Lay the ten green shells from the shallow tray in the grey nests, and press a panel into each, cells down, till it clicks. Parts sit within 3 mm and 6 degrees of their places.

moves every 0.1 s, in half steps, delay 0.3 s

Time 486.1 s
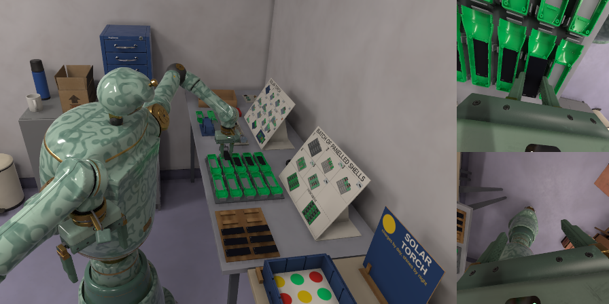C531 R442648374501600500436501423110e392632337 L512709590500600500402500478031e452615605

hold
hold
hold
hold
L499500498
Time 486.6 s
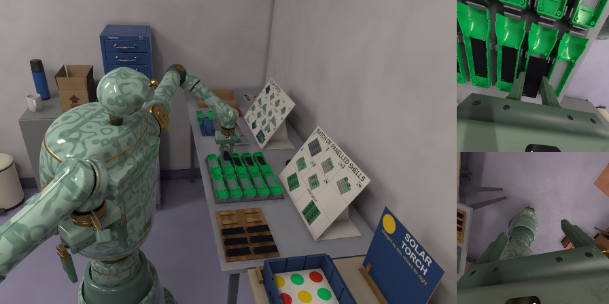C531 R442649374501600500436501423110e392632337 L512711592500600500402500481031e452616605

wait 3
L500512500
L500524500
L499526503
L499518503500498500500
L500510500
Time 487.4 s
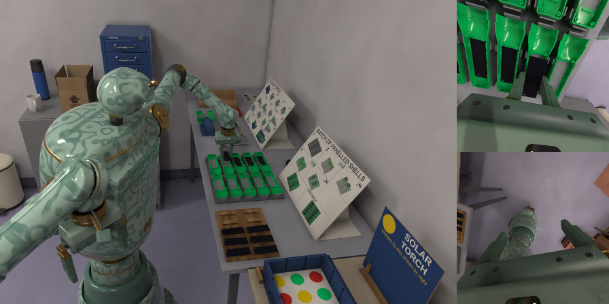C531 R442649374501600500436501423110e392632337 L512712591500600500402500481031e453617605

hold
L500500500
hold
hold
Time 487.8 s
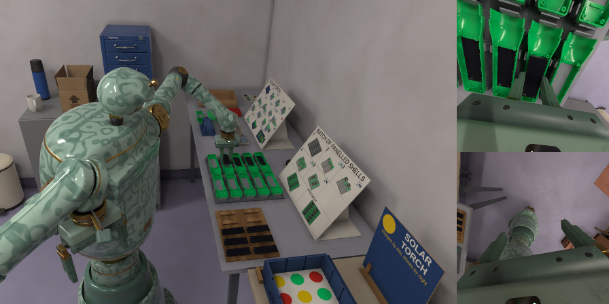C531 R442649374501600500436501423110e392632337 L512716592500600500402500480031e454619606

L500498500500500500510
L500496500500500500506
hold
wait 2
L500498500
